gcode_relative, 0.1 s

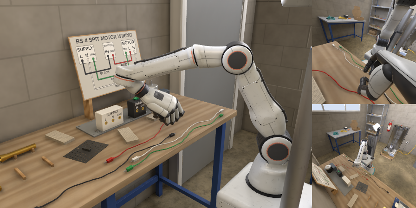R 486 112 919, 18 -39 -90, -91 -42 0, 10, tips 24 44 155, 25 89 157, 9 62 106, -14 57 94, -30 55 84. Base. Camera -216 930 1407, 64 -68 -36, -73 -68 -1

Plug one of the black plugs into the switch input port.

G91 G1 X-6.4 Y9.2 Z-4.4 A0.0 B0.0 C-4.0 S9.8
